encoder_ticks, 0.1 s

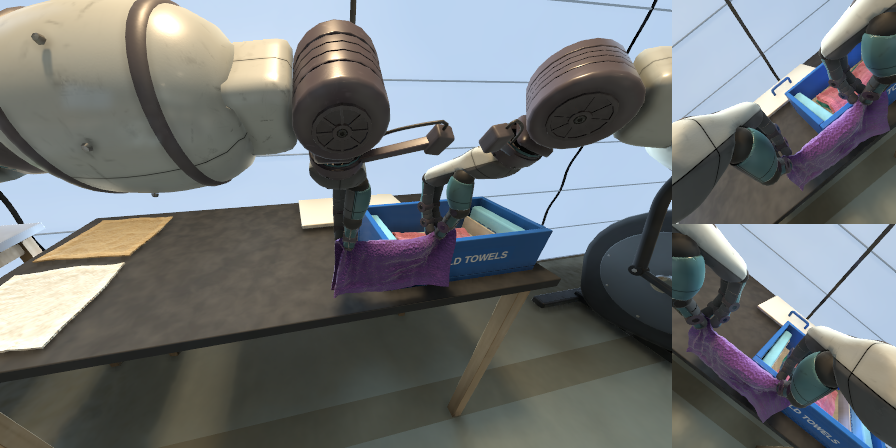R joints 10 108 47 132 86 -67 50, 607 -288 186, -1 -1 -100, 99 14 -1, 0, tips 22 52 151, 29 70 154, 6 66 152. L joints 144 24 -82 122 73 -92 87, 609 -108 186, 0 -1 -100, -98 18 0, 0, tips 23 -50 152, 30 -71 154, 6 -68 152. Torso joints 250. Base. Head -11 29. Camera 276 -18 404, 86 -17 -48, -20 -98 0
2160,3275,2583,3548,3028,1281,2618,0,22,52,151,29,70,154,6,66,152,3683,2321,1109,3433,2879,996,3041,0,23,-50,152,30,-71,154,6,-68,152,250,0,0,2048,1918,2373

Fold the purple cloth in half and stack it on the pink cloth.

2160,3276,2583,3548,3028,1281,2619,0,25,78,139,29,50,146,6,61,149,3683,2321,1109,3433,2879,996,3041,0,25,-77,139,29,-50,146,7,-62,150,250,0,-34,2049,1917,2373
